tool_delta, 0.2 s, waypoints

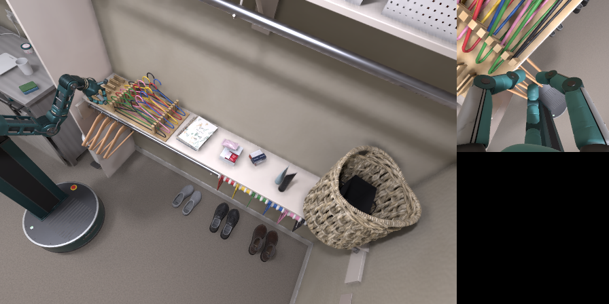R -568 1167 1042, 31 95 8, -20 15 -97, 16, tips 0 -22 153, 12 7 153, -12 7 153. Base. Camera 2320, 11 83 54, 99 -14 0

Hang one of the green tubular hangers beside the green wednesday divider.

R526454496493507515500i500500500m500500500 B500500500
